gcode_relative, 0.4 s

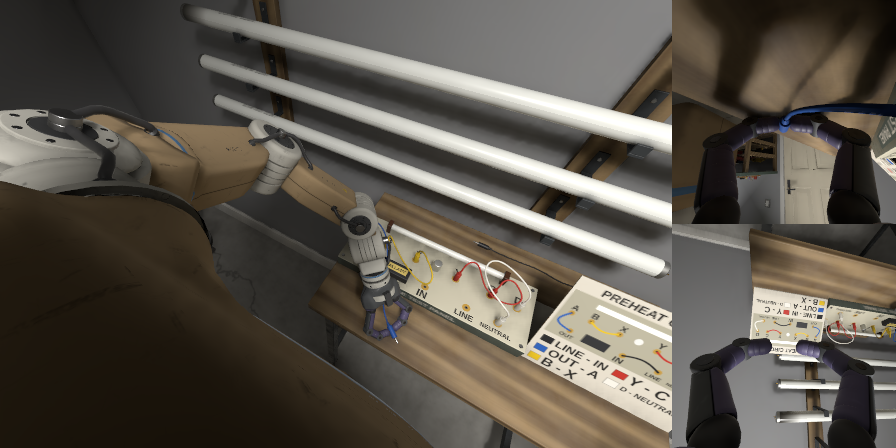R 343 -350 1011, 58 27 -77, -42 91 0, 25, tips 0 -21 130, 0 21 131. L 299 110 760, -15 -56 -82, 97 -26 0, 8, tips 0 13 128, 0 -12 129. Base. Head 46 53. Camera 67 52 1448, 42 44 -80, 72 -69 0

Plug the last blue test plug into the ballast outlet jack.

T1 G91 G1 X0.3 Y0.1 Z-0.1 A0.0 B0.0 C0.0 S25.1
T2 G91 G1 X4.4 Y6.9 Z22.6 A-0.6 B1.5 C2.7 S0.0
T2 M100 (thumb) 0.0 -9.5 -5.5
T2 M100 (index) 0.0 13.5 -9.5
